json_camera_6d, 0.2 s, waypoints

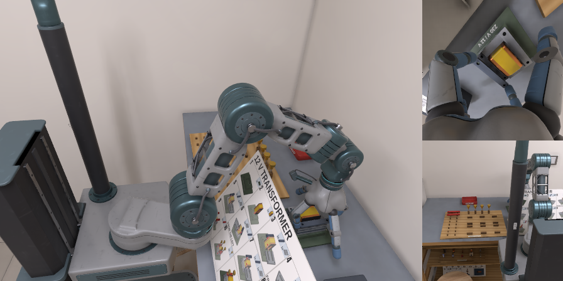R 311 239 821, -2 80 60, 98 -10 17, 93, tips 0 -56 157, 112 0 147, 0 56 158, -113 0 147. Base. Camera 764, 2 -80 -60
{"arm": {"position": [0.311, 0.239, 0.821], "rotation": [-0.195, -0.592, 0.782, 0.981, -0.099, 0.169], "gripper": 0.093, "thumb": [0.000, -0.056, 0.157], "index": [0.112, 0.000, 0.147], "middle": [0.000, 0.056, 0.158], "ring": [-0.113, 0.000, 0.147]}, "base": [0.000, 0.000, 0.000]}

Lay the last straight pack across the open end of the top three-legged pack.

{"arm": {"position": [0.310, 0.240, 0.823], "rotation": [-0.195, -0.592, 0.782, 0.981, -0.100, 0.169], "gripper": 0.078, "thumb": [0.000, -0.054, 0.157], "index": [0.112, 0.000, 0.147], "middle": [0.000, 0.051, 0.158], "ring": [-0.113, 0.000, 0.147]}, "base": [0.000, 0.000, 0.000]}
